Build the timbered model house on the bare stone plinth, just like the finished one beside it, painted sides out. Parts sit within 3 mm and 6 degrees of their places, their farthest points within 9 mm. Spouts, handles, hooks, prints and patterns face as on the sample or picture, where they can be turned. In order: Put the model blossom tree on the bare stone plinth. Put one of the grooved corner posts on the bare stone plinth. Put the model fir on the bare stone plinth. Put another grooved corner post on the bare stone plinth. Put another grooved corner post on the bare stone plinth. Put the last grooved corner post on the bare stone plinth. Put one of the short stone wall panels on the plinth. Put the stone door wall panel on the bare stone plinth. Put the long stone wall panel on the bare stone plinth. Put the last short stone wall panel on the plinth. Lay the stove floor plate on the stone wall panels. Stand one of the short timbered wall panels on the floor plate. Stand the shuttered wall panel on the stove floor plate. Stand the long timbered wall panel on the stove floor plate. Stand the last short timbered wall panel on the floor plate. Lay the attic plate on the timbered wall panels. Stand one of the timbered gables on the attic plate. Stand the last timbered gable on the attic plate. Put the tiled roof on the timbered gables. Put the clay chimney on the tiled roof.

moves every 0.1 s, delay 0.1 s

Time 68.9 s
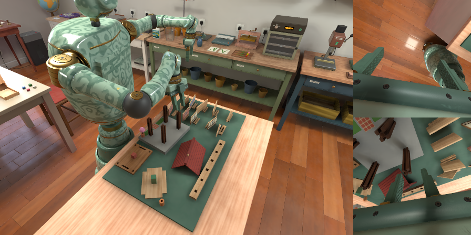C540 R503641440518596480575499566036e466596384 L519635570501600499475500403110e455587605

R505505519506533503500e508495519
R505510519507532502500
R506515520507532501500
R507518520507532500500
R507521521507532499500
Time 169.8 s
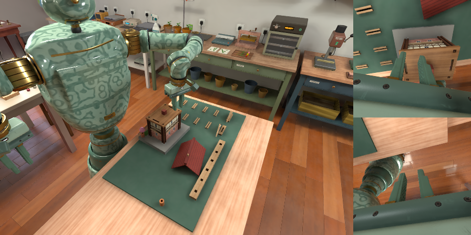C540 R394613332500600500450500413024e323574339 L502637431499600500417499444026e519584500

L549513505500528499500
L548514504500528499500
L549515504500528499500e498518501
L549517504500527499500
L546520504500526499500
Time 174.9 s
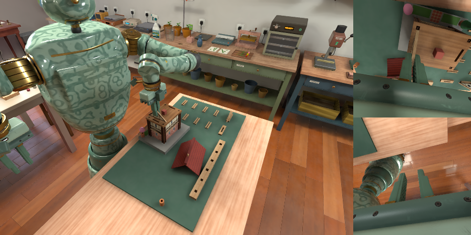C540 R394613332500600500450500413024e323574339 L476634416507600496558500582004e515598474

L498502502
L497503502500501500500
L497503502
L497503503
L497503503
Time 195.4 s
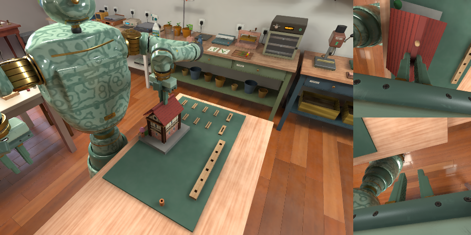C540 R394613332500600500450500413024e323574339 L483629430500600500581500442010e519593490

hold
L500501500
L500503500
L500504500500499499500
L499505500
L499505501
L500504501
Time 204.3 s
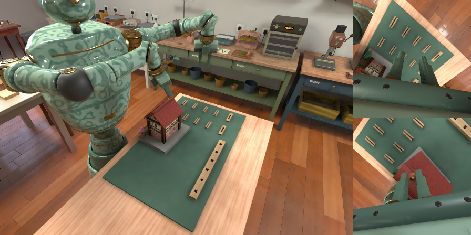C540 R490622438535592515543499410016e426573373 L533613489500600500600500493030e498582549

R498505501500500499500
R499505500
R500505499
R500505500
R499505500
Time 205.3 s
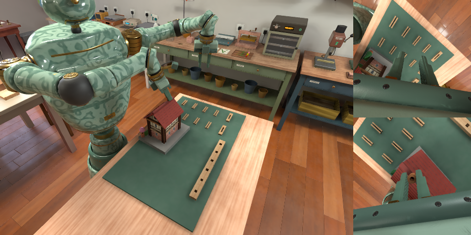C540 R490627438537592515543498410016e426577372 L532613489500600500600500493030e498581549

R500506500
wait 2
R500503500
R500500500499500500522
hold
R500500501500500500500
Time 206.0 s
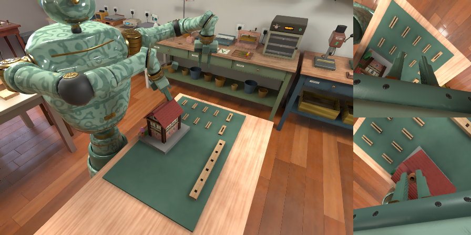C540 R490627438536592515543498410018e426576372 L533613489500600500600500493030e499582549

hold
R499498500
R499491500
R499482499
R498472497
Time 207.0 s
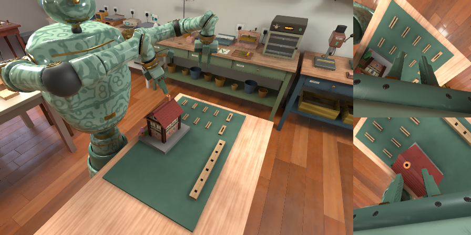C540 R483612431533593513543498410038e420565366 L533613490500600500600500493030e498582549

R467493464497500506500
R467493464497500506500e472493474
R468493466497500506500e473495477
R471494470498500506500
R479496477498500505500
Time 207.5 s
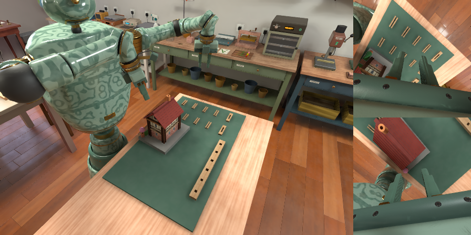C540 R466608411524597508543497410038e406560352 L533613489500600500600500493030e498581549

R486498484
R492499492499500502500
hold
hold
hold
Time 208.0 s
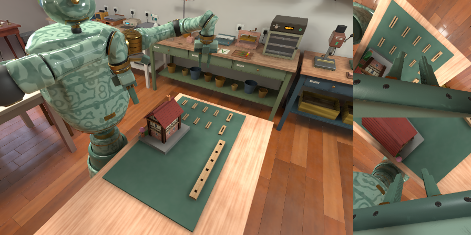C540 R459606404519598507543498410038e399559347 L533613489500600500600500493030e498582549

R497509504501500498462
R495519508502501495500
R492530512504502493500
R489539515505503491500
R487544518505503489500e496540488
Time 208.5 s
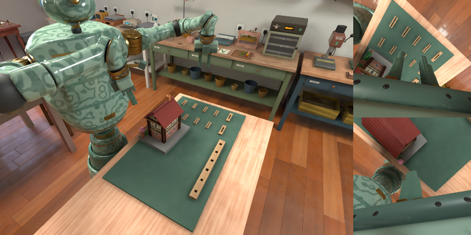C540 R457614407525596509541498409000e399565345 L533613489500600500600500493030e498582549

R488544519505502489500e499545493
R490543518505502490500
R493540516504502491500
R500534513502501494500
R507529510501500497500
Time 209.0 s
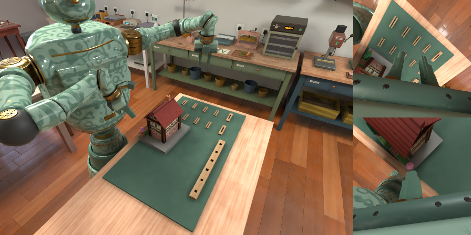C540 R452638416543589516537499407000e398588342 L533613489500600500600500493030e498581549

R511526508
R513525506500500499500
R512521505
R510517504
R505509503
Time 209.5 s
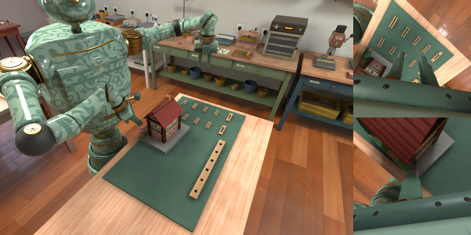C540 R457653421546587517537499407000e401601346 L533613489500600500600500493030e498581549

R501503501
hold
hold
hold
hold
R500503500
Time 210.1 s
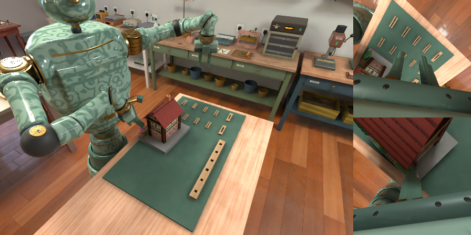C540 R459656421546587517537499407000e402603347 L533613489500600500600500493030e498581549

R500506500
R500506500
R500505500
R500506500
R501508501
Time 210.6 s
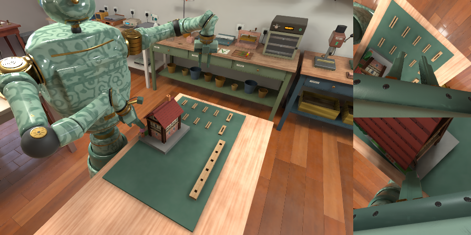C540 R459657421547587517537499407000e401605347 L532613489500600500600500493030e498581549

R501510500
R500511500
hold
hold
R499509499
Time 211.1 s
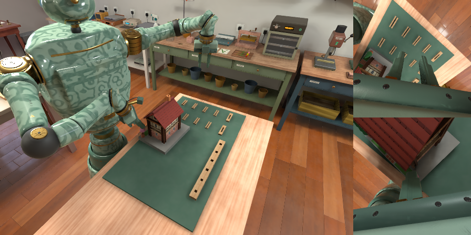C540 R459658422547586517537498407000e401606347 L532613490500600500600500493030e498581549

R498508499
R498504499
R498499499
R498493499
R497487498
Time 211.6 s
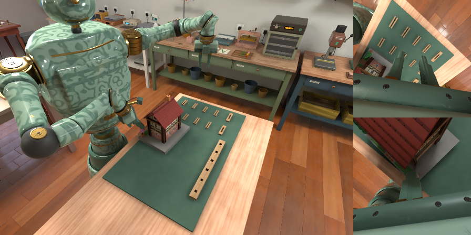C540 R459657421546587517537499407000e401605347 L533613489500600500600500493030e498582549

R492480495
R486474492500500500540
R482467489500500500540
R479462486500500500538
R479461486
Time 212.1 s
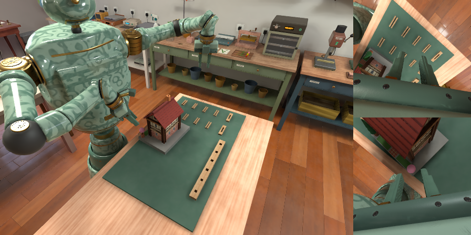C540 R452643417546587517537499407043e398595342 L533613489500600500600500493030e498581549

R481465488500500501500
R485473491
R490482494
R495491497
hold
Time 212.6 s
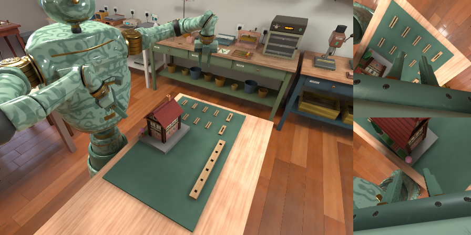C540 R444629412546587517537499407043e388581337 L533613489500600500600500493030e498581549

hold
hold
hold
hold
hold
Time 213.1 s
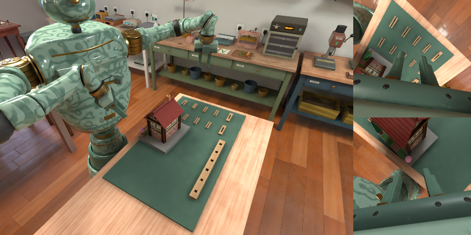C540 R444629412546587517537499407043e388580337 L533613489500600500600500493030e498581549

hold
hold
hold
hold
hold
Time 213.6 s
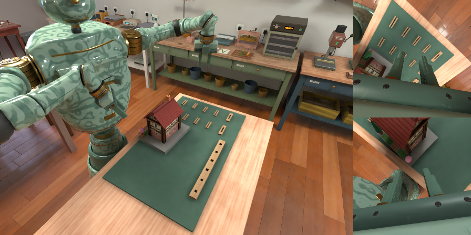C540 R444629412546587517537499407043e388580337 L533613489500600500600500493030e498581549

done
